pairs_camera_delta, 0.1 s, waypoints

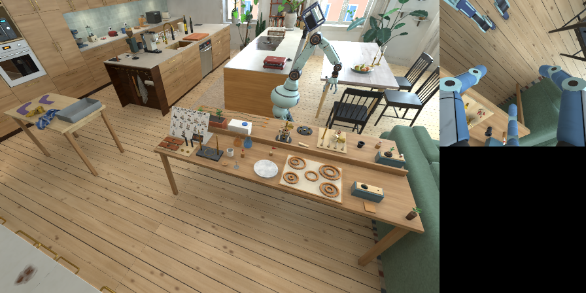R 1172 -595 2084, 5 75 66, 99 2 -10, 100, tips 0 -58 147, 50 29 147, -50 29 147. Base. Camera 1236, -5 -75 -66

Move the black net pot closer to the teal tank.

position x=+1 y=+0 z=+0 grip=+1 thumb thumb_x=+0 thumb_y=+0 thumb_z=+0 index index_x=+0 index_y=+0 index_z=+0 middle middle_x=-1 middle_y=+1 middle_z=+0 | base forward=+28 left=+4 turn_left=-2.8
